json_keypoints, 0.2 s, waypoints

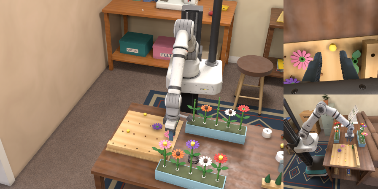R 646 -33 91, -1 0 -100, 99 -16 -1, 31. Base. Camera 1943 80 1279, -80 -16 -58, -18 98 -3
{"arm": {"points": [647.3, -33.4, 210.5, 620.7, -29.1, 90.8, 671.0, -37.3, 90.2]}, "base": [0.0, 0.0, 0.000]}

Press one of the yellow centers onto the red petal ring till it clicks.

{"arm": {"points": [648.0, -40.6, 185.5, 622.0, -36.8, 65.7, 672.3, -45.0, 65.3]}}
